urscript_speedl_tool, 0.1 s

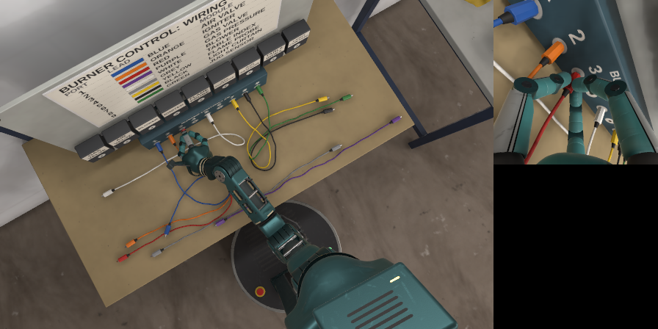R -198 1227 252, -43 49 76, 64 -43 64, 7, tips 0 -16 152, 3 2 147, -14 8 152. Base. Camera 1281, 0 99 13, 100 0 0

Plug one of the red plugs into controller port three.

speedl(in_tool([-0.002, -0.004, -0.006, -0.14, 0.27, -0.03]), a=5)
rq_move(235)
set_thumb([0.000, -0.010, -0.004])
set_index([0.000, 0.000, 0.000])
set_middle([0.000, 0.000, 0.000])
set_base([0.000, 0.000, 0.00])
